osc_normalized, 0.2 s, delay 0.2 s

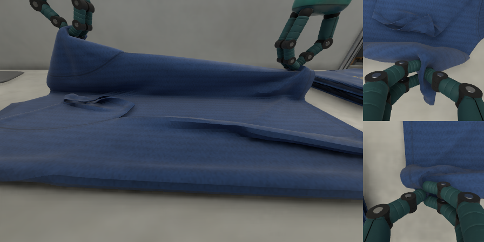R 504 -260 884, 0 -1 -100, 0 100 -1, 0, tips 0 -5 142, 12 7 144, -12 7 144. L 511 226 946, 1 0 -100, 1 100 0, 0, tips 0 8 143, 12 -9 145, -12 -8 145. Base. Head 0 32. Camera 185 0 930, 85 0 -53, 0 -100 0

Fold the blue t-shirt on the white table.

[-0.044, 0.000, -0.006, 0.000, 0.000, 0.000, 1.00, 0.000, 0.000, 0.000, 0.000, 0.000, 0.000, 0.000, 0.000, 0.000, -0.111, 0.006, -0.020, 0.000, 0.000, 0.000, 1.00, 0.000, 0.000, 0.000, 0.000, 0.000, 0.000, 0.000, 0.000, 0.000, 0.000, 0.000, 0.000, 0.000, 0.000]
